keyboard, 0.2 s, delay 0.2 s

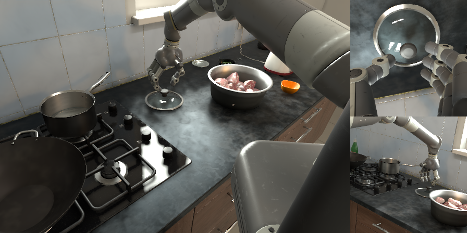R -23 489 941, -12 99 9, -90 -7 -42, 53, tips 0 -38 175, 30 38 178, 0 38 178, -30 38 178. Camera 586, 2 58 81, 100 -4 0

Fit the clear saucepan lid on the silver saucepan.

> f12 x1 thumb 0 -14 4 index 0 6 2 middle 0 7 2 ring 0 7 2
